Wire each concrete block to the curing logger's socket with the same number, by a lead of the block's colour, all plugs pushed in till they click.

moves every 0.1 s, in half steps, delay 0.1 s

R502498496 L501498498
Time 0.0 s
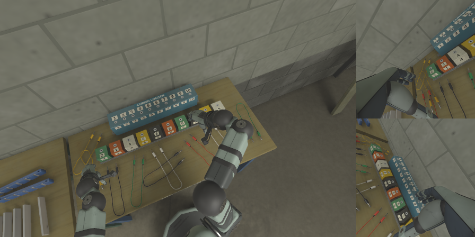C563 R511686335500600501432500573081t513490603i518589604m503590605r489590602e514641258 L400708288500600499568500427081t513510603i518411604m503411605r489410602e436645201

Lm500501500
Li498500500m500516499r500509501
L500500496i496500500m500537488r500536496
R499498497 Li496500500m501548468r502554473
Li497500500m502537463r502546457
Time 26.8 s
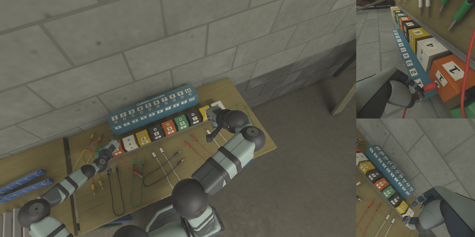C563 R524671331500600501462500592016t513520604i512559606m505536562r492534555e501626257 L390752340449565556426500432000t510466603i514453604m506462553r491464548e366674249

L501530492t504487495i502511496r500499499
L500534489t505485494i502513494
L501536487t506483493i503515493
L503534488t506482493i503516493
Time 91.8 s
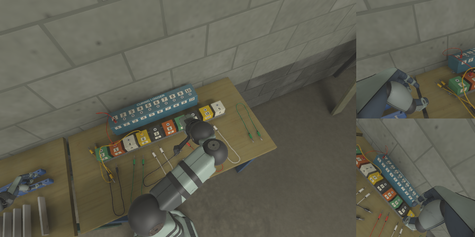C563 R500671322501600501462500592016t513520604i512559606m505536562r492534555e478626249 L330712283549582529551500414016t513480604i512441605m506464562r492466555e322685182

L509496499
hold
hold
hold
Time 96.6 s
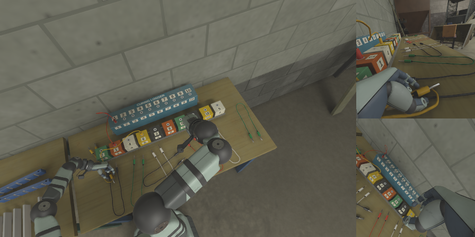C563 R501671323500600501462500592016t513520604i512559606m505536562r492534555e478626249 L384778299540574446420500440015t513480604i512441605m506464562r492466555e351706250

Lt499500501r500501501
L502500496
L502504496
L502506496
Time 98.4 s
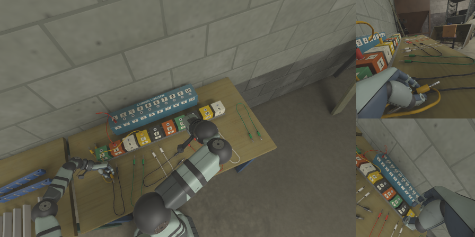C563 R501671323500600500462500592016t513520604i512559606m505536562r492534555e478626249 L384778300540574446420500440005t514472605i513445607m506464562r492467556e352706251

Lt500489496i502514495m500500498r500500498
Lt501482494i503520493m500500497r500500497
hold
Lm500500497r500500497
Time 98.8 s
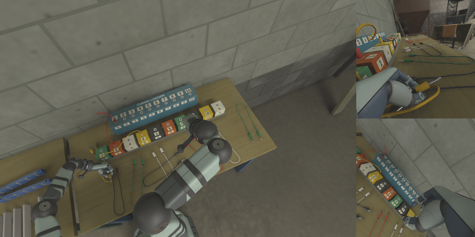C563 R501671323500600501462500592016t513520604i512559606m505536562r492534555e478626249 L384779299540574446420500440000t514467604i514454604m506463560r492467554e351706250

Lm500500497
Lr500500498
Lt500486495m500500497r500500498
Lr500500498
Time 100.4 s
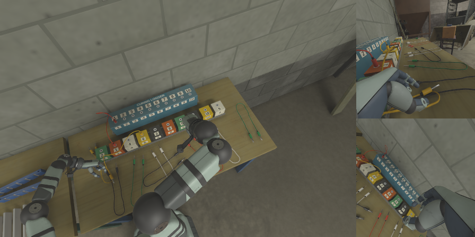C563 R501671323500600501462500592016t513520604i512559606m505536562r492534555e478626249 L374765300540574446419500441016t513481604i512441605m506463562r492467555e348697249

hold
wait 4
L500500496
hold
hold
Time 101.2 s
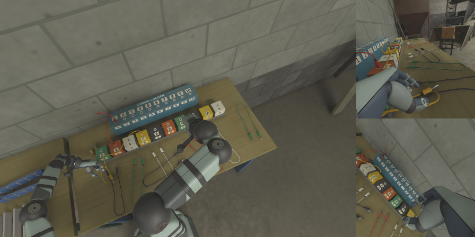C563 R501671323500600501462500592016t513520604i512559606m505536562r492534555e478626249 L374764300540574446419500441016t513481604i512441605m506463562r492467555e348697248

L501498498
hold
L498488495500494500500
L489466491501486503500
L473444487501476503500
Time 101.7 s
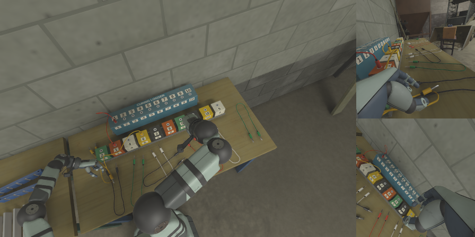C563 R501671323500600500462500592016t513520604i512559606m505536562r492534555e478626249 L373761299542574448422500437016t513481604i512441605m506463562r492467555e345694246

L458428481501470503500
L446420474501468503500e444462430
L442422472501468503500
L440424471501468503500
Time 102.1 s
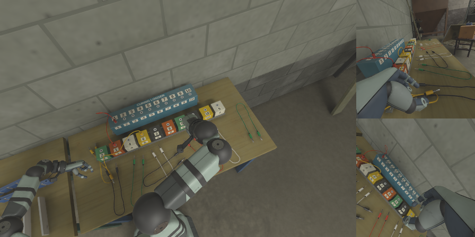C563 R501671323500600501462500592016t513520604i512559606m505536562r492534555e478626248 L363746295551576459439499421016t513481604i512441605m506463562r492467555e333685230

L440426473501468503500
L438426472499468502500
L439428471499468502500
L439430471501468503500
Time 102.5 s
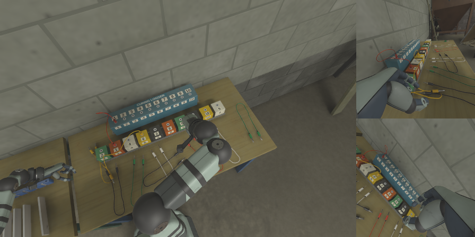C563 R501671323500600501462500592016t513520604i512559606m505536562r492534555e478626249 L349731290558577472459498409016t513481604i512441605m506463562r492467555e327679215

L437430470501468503500
L439432471501468503500
L445438475501468503500
L456450480499470502500
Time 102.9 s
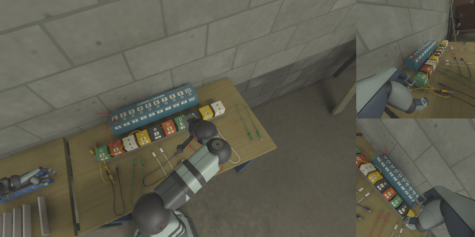C563 R501671323500600501462500592016t513520604i512559606m505536562r492534555e478626249 L336717285561578488482498402016t513481604i512441605m506463562r492467555e324676202

L466462482499474502500
L479474487499482502500
hold
hold
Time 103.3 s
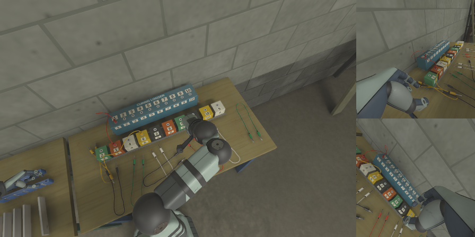C563 R501671323500600501462500592016t513520604i512559606m505536562r492534555e478626249 L331711283561579496496498400016t513481604i512441605m506463562r492467555e324675196

hold
hold
hold
L504498500
hold
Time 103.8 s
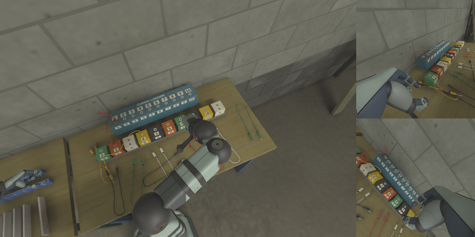C563 R501671323500600501462500592016t513520604i512559606m505536562r492534555e478626249 L331711283561579495496498400016t513481604i512441605m506463562r492467555e324675197

hold
hold
B500500497
B500500487
B500500471
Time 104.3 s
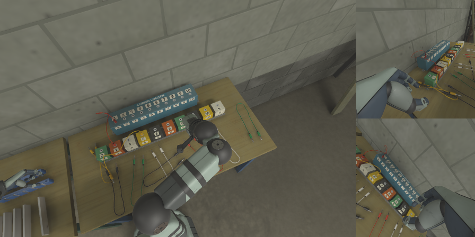C563 R502671322500600501463500593016t513520604i512559606m505536562r492534555e479626248 L332711285561579495494498400016t513481604i512441605m506463562r492467555e324675199

L504496500 B499501455
B499501442
B499501433
B499501428
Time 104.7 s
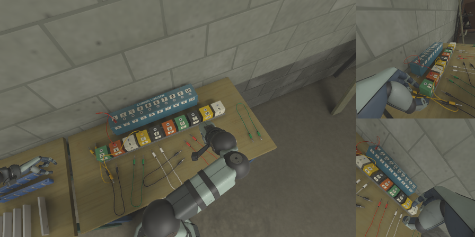C563 R522671312501600500478500598016t513520604i512559606m505536562r492534555e487626243 L348711302560579485478498402016t513481604i512441605m506463562r492467555e326675218

B499501428
L502498496502498501500 B499501433
B500500441
B500500452
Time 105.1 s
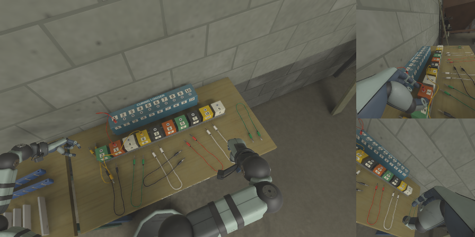C563 R543671295500600500498500600016t513520604i512559606m505536562r492534555e495626234 L371711320555579474460498408016t513481604i512441605m506463562r492467555e332675241

B500500468
B499501483
L499500497500500500500
hold
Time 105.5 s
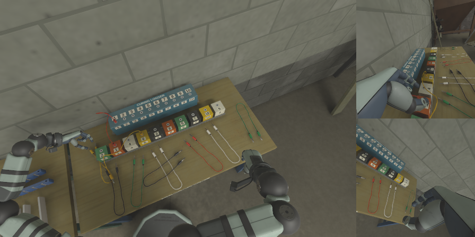C563 R549671289500600500504500600016t513520604i512559606m505536562r492534555e497626231 L379711325554579471455498411016t513481604i512441605m506463562r492467555e335675249

hold
hold
hold
hold
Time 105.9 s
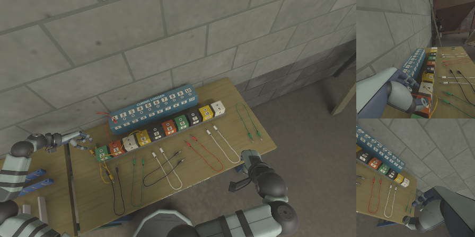C563 R549671289501600500504500600016t513520604i512559606m505536562r492534555e497626231 L378711325554579471455498411016t513481604i512441605m506463562r492467555e335675248

hold
hold
L502518484500508500500
L503542471499514497500
L504568463499520497500
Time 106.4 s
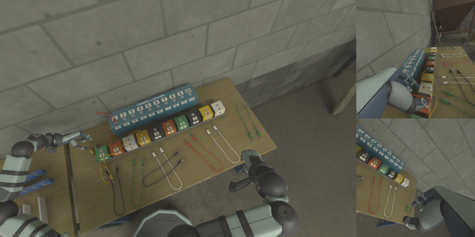C563 R549671289501600500504500600016t513520604i512559606m505536562r492534555e497626231 L378714323553579469451498413016t513481604i512441605m506463562r492467555e334677248

L504586458499522497500
L506598459499524497500
L506600459497524497500
L506598464498522495500
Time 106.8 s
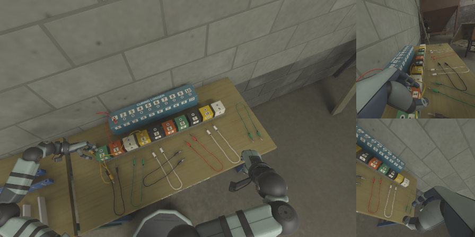C563 R549671289501600500504500600016t513520604i512559606m505536562r492534555e497626231 L379732314549577460438498422016t513481604i512441605m506463562r492467555e333683247

L505600466500522496500
L507598468499522497500
L508592475499522497500
L507574483499520497500
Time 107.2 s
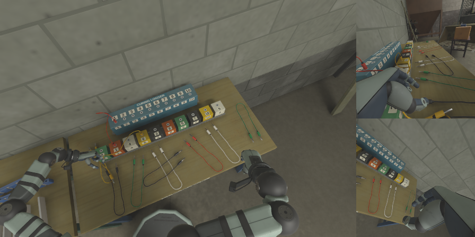C563 R549671289501600500504500600016t513520604i512559606m505536562r492534555e497626231 L380753307544575451426499433016t513481604i512441605m506463562r492467555e334689252

L506554490499516497500
L505528493500510500500
hold
hold
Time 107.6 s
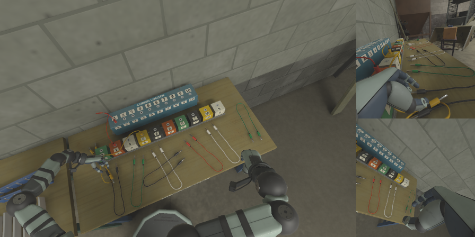C563 R549671289501600500504500600016t513520604i512559606m505536562r492534555e497626231 L381763305540574446419500441016t513481604i512441605m506463562r492467555e337691257

hold
hold
hold
L500498500
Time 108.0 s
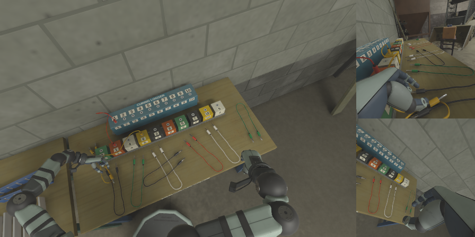C563 R549671289501600500504500600016t513520604i512559606m505536562r492534555e497626231 L380763305539574446419500441016t513481604i512441605m506463562r492467555e337691257

hold
hold
L501498498
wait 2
L509510484t500497500i500503500
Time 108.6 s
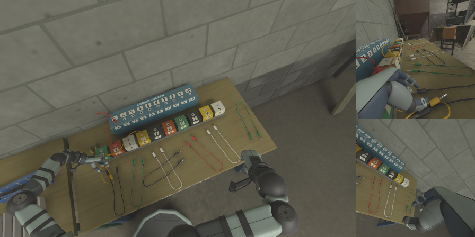C563 R549671289501600500504500600016t513520604i512559606m505536562r492534555e497626231 L380763305539574446419500441016t513481604i512441605m506463562r492467555e337691257

L516524472500498500500t500495500i500505500
L517536470500496500500t500499500i500502500
L514540476t500494499i501506499m500500499r500499499
L511540483500498500500t500498500i500501500m499500500r500499500e499530497
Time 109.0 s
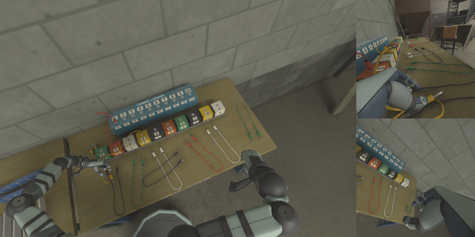C563 R549671289501600500504500600016t513520604i512559606m505536562r492534555e497626231 L383770300540574447420500439011t513477604i513445605m506463562r492467555e335694254

L507536488500496500500t500496499i500505499e499524497
L503528493t500501500i500499500r500500501e500518500
L500518494
L492510488i500498501
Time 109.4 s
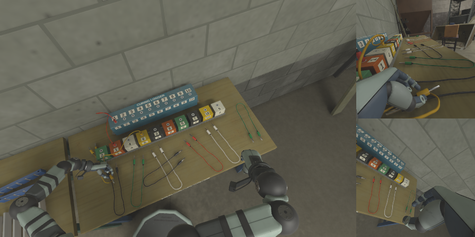C563 R549671289501600500504500600016t513520604i512559606m505536562r492534555e497626231 L384777298541574447421500438008t513476604i513446605m505463562r492466556e335698254

L482504482
L477498478
L475498477
L475498477
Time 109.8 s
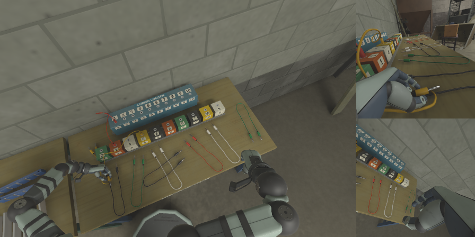C563 R549671289501600500504500600016t513520604i512559606m505536562r492534555e497626231 L379777295541574447422500438009t513476604i513445606m505463562r492466556e333698251

L478500480
L487504488
L498506495
L503506499
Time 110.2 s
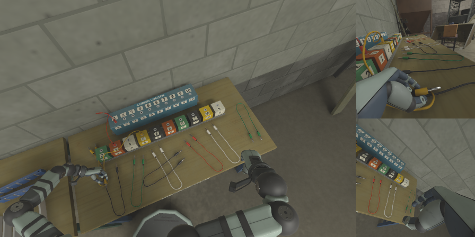C563 R549671289501600500504500600016t513520604i512559606m505536562r492534555e497626231 L376778292541574447421500438009t513476604i513445606m505463562r492466555e332698249

L503506499500498500500
hold
L501506498i499499500
Lr500500501
